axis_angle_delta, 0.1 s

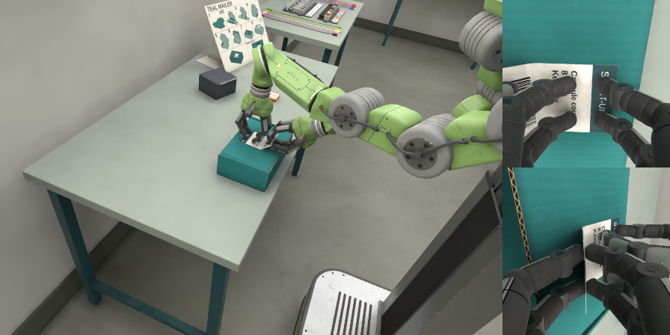R 526 -88 902, 78 -2 -63, 63 -2 78, 0, tips 18 -7 147, 18 6 147, -18 6 147, -18 -7 147. L 598 -89 895, 2 0 -100, 100 -3 2, 17, tips 19 16 147, 18 -17 146, -18 -16 146, -18 16 147. Base. Camera 357 755 1506, 19 -74 -65, -92 -36 13

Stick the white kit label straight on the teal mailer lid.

right position: -0.1 0.0 0.3; rotation: 0.92 0.27 0.29 0.2; thumb: 0.0 -0.1 -0.1; index: 0.0 0.3 0.0; middle: 0.0 0.2 0.0; ring: 0.0 -0.2 -0.1
left position: -0.1 0.1 -1.3; rotation: 0.08 0.44 0.89 0.3; gripper: 1.5; thumb: 0.0 0.0 0.1; index: 0.0 0.2 0.1; middle: 0.0 0.1 0.1; ring: 0.0 0.1 0.1
base: 0.0 0.0 0.0
